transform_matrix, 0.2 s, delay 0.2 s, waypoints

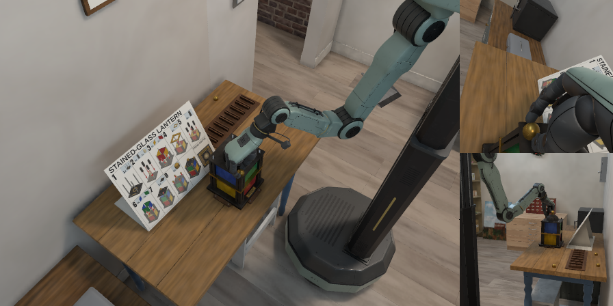R 374 474 219, 0 0 -100, 51 86 0, 1, tips 6 42 148, 30 71 150, 8 54 85, -13 51 74. Base. Camera -16 1113 1285, 34 -51 -79, -82 -57 1
matrix: -0.858 0.513 -0.001 0.374 0.513 0.858 0.002 0.474 0.002 0.001 -1.000 0.219; gripper: 0.001; thumb: 0.006 0.042 0.148; index: 0.030 0.071 0.150; middle: 0.008 0.054 0.085; ring: -0.013 0.051 0.074
base: 0.000 0.000 0.000

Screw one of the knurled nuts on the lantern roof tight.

matrix: -0.856 0.517 0.000 0.374 0.517 0.856 0.001 0.473 0.000 0.001 -1.000 0.220; gripper: 0.000; thumb: 0.024 0.052 0.145; index: 0.024 0.061 0.146; middle: 0.008 0.054 0.084
